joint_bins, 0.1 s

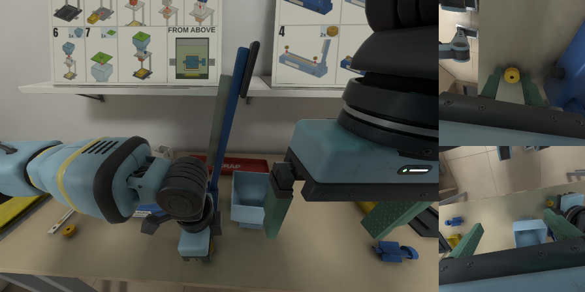R joints 156 35 -76 122 -53 101 -86, 346 -119 988, 0 0 -100, 0 100 0, 110. L joints 135 24 -97 119 94 -76 2, 415 28 770, 0 -13 -99, 100 -4 0, 38. Torso joints 236. Base. Camera 254 0 1155, 84 0 -54, 0 -100 0

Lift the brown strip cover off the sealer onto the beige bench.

128 128 128 128 128 128 128 255 132 133 131 128 134 123 125 111 128 128 128 128
